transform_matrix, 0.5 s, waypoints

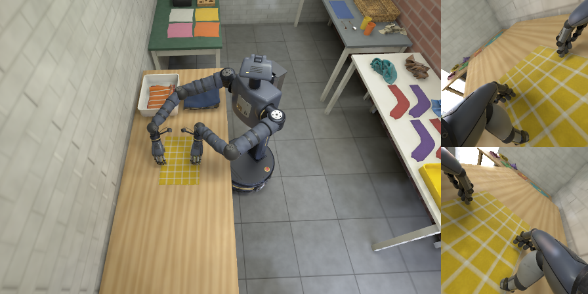R 677 -138 34, -7 6 -100, 49 87 2, 79, tips 15 -1 124, 21 94 126, 4 93 125, -13 94 122, -27 93 108. L 515 -15 34, 7 -5 -100, -71 -71 -1, 79, tips 15 0 124, 21 -93 125, 4 -93 125, -13 -95 122, -28 -95 107. Base. Camera 842 727 1423, -31 -43 -85, -80 60 -1
right matrix: -0.872 0.485 -0.069 0.677 0.482 0.874 0.056 -0.138 0.088 0.016 -0.996 0.034; gripper: 0.079; thumb: 0.015 -0.001 0.124; index: 0.021 0.094 0.126; middle: 0.004 0.093 0.125; ring: -0.013 0.094 0.122; little: -0.027 0.093 0.108
left matrix: 0.704 -0.707 0.070 0.515 -0.705 -0.707 -0.051 -0.015 0.085 -0.014 -0.996 0.034; gripper: 0.079; thumb: 0.015 0.000 0.124; index: 0.021 -0.093 0.125; middle: 0.004 -0.093 0.125; ring: -0.013 -0.095 0.122; little: -0.028 -0.095 0.107
base: 0.000 0.000 0.000

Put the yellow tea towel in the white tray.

right matrix: -0.872 0.485 -0.068 0.676 0.482 0.875 0.056 -0.137 0.087 0.016 -0.996 0.017; gripper: 0.078; index: 0.021 0.094 0.125; middle: 0.004 0.094 0.125; little: -0.028 0.095 0.107
left matrix: 0.703 -0.707 0.071 0.516 -0.706 -0.707 -0.051 -0.015 0.087 -0.014 -0.996 0.017; gripper: 0.078; index: 0.021 -0.094 0.125; middle: 0.004 -0.094 0.125; ring: -0.013 -0.094 0.122
